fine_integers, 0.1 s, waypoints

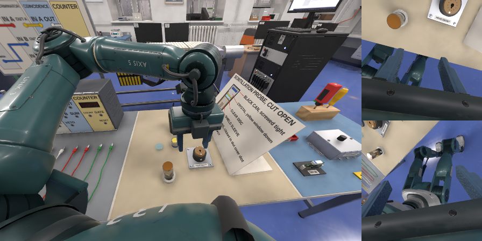R 279 -299 273, -2 50 -87, -11 -86 -49, 110. L 320 59 226, 0 0 -100, 45 -89 0, 59. Base. Head 18 41. Camera 109 26 499, 72 23 -66, 31 -95 0
27874,-29853,27329,-26196,1420,677,11000,31970,5900,22606,30525,7312,4,5948,0,0,0,3163,7160

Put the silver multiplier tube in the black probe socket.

27877,-29220,27329,-25830,1517,700,11000,30743,12864,14606,29309,11363,-17,5948,-3,-17,-2,3106,7156
